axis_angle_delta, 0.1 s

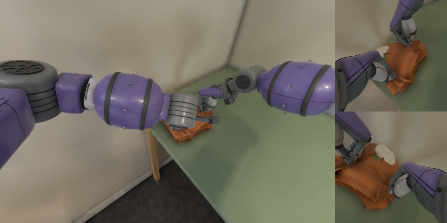R 617 -99 860, 1 0 -100, 67 74 1, 0, tips 15 43 122, 19 58 125, 4 57 124, -12 53 122. L 515 0 862, 1 0 -100, -99 -13 -1, 0, tips 13 -49 123, 22 -52 126, 3 -49 126, -12 -47 122. Base. Head 6 46. Camera 172 8 1294, 69 7 -72, 10 -100 0

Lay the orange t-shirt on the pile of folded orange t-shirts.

right position: 0.0 0.0 -0.2; rotation: -0.32 0.94 -0.07 0.1; thumb: 0.2 1.0 -0.4; index: 0.1 -1.0 -0.3; middle: 0.0 -0.4 -0.1; ring: 0.0 0.1 0.0
left position: 0.1 0.0 -0.2; rotation: 0.50 0.79 0.36 0.1; thumb: 0.6 -3.0 -1.6; index: -0.4 2.3 -1.1; middle: 0.2 1.2 -0.6; ring: 0.0 -0.1 0.0
base: 0.0 0.0 0.0
head: -0.2 0.0
